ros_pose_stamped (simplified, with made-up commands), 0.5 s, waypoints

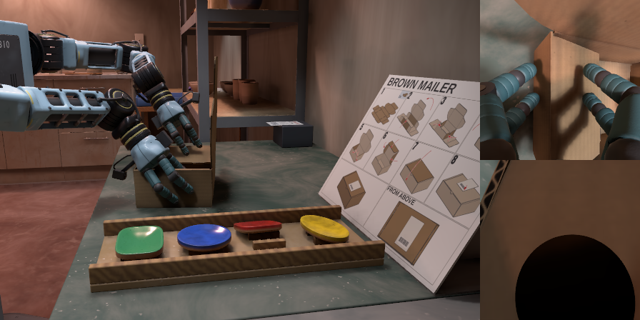R 578 -21 31, 65 2 -76, -19 97 -14, 4, tips 18 -12 126, 19 7 124, -19 7 126, -19 -12 130. L 520 189 74, 60 -18 -78, 26 -88 40, 47, tips 19 31 131, 19 -32 131, -19 -32 131, -19 34 131. Base. Camera 909 -803 306, -25 94 -24, 97 26 0
right_pose: {position: {x: 0.5781, y: -0.0214, z: 0.0308}, orientation: {x: -0.115, y: 0.930, z: -0.033, w: 0.348}}
right_gripper: {position: 0.0035}
right_thumb: {thumb_x: 0.0184, thumb_y: -0.0123, thumb_z: 0.1258}
right_index: {index_x: 0.0186, index_y: 0.0074, index_z: 0.1241}
right_middle: {middle_x: -0.0186, middle_y: 0.0067, middle_z: 0.1257}
right_ring: {ring_x: -0.0186, ring_y: -0.0116, ring_z: 0.1299}
left_pose: {position: {x: 0.5203, y: 0.1895, z: 0.0743}, orientation: {x: 0.924, y: 0.190, z: 0.293, w: 0.158}}
left_gripper: {position: 0.0467}
left_thumb: {thumb_x: 0.0186, thumb_y: 0.0312, thumb_z: 0.1310}
left_index: {index_x: 0.0186, index_y: -0.0317, index_z: 0.1309}
left_middle: {middle_x: -0.0186, middle_y: -0.0317, middle_z: 0.1309}
left_ring: {ring_x: -0.0186, ring_y: 0.0345, ring_z: 0.1313}
base: {forward: 0.0000, left: 0.0000, turn_left: 0.000}

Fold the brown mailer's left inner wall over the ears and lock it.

right_pose: {position: {x: 0.5783, y: -0.0212, z: 0.0290}, orientation: {x: -0.115, y: 0.929, z: -0.033, w: 0.350}}
right_gripper: {position: 0.0000}
right_thumb: {thumb_x: 0.0184, thumb_y: -0.0031, thumb_z: 0.1217}
right_index: {index_x: 0.0186, index_y: -0.0086, index_z: 0.1151}
right_middle: {middle_x: -0.0186, middle_y: -0.0217, middle_z: 0.1035}
right_ring: {ring_x: -0.0186, ring_y: 0.0284, ring_z: 0.0969}
left_pose: {position: {x: 0.5151, y: 0.1915, z: 0.0445}, orientation: {x: 0.924, y: 0.176, z: 0.336, w: 0.048}}
left_gripper: {position: 0.0292}
left_thumb: {thumb_x: 0.0186, thumb_y: 0.0217, thumb_z: 0.1310}
left_index: {index_x: 0.0186, index_y: -0.0228, index_z: 0.1310}
left_middle: {middle_x: -0.0186, middle_y: -0.0227, middle_z: 0.1310}
left_ring: {ring_x: -0.0186, ring_y: 0.0355, ring_z: 0.1313}
base: {forward: 0.0000, left: 0.0001, turn_left: 0.000}
